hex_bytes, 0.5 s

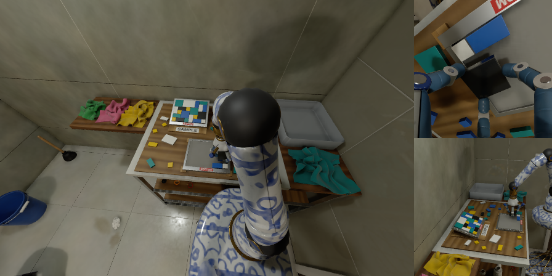R 89 640 370, 13 99 -7, -41 12 90, 59, tips 0 -36 147, 32 19 146, -33 21 147. Base. Head 6 53. Camera 703, 0 80 60, 100 0 0

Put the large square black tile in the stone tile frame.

8257E081981280A7FDB01800800800800800800800800800800800800800800
